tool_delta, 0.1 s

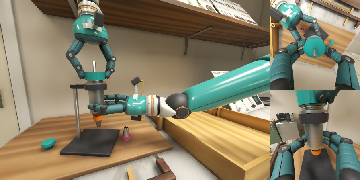R -112 83 284, -99 1 11, 11 0 99, 38, tips 0 -28 146, 12 28 146, -12 28 146. L -120 -9 285, 2 100 -3, -83 0 -56, 49, tips 0 33 145, 12 -34 147, -12 -32 147. Base. Head -10 8. Camera 226, 0 14 99, 100 0 0

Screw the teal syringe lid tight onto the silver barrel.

R500500500500500500485t500513497i500491498m500491498 L500501500498500560485t500484496i500514497m500512498 B500500500 E500500
